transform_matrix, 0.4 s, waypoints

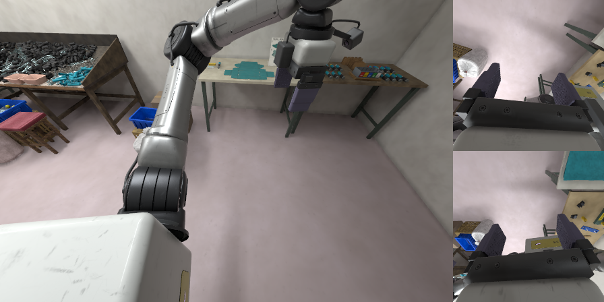R 444 58 566, 0 0 -100, 0 -100 0, 94. L 336 388 550, 0 0 -100, 0 -100 0, 94. Base. Head 85 49. Camera 166 78 717, 6 66 -75, 100 -8 0
right matrix: 1.000 0.000 -0.001 0.444 0.000 -1.000 0.002 0.058 -0.001 -0.002 -1.000 0.566; gripper: 0.094
left matrix: 1.000 0.000 -0.003 0.336 0.000 -1.000 0.001 0.388 -0.003 -0.001 -1.000 0.550; gripper: 0.094
base: 0.000 0.000 0.000
head: 1.486 0.847

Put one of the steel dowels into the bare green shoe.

right matrix: 1.000 -0.001 0.000 0.445 -0.001 -1.000 0.000 0.057 0.000 0.000 -1.000 0.567
left matrix: 1.000 0.000 -0.001 0.336 0.000 -1.000 0.000 0.388 -0.001 0.000 -1.000 0.550
base: 0.000 -0.004 -0.223
